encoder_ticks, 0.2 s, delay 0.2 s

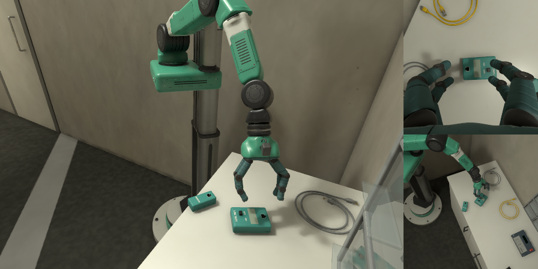R joints -102 64 80 139 -14 -22, -44 674 101, 7 45 -89, 95 -29 -8, 71, tips 18 -44 147, 18 44 146, -18 44 146, -18 -44 146. Torso joints 916. Camera 231 1047 508, -25 -84 -48, -96 27 2
887,2771,2959,3635,1887,1794,71,18,-44,147,18,44,146,-18,44,146,-18,-44,146,916

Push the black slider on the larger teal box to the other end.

895,2812,2919,3638,1892,1783,72,18,-44,147,18,44,146,-18,44,146,-18,-44,146,916
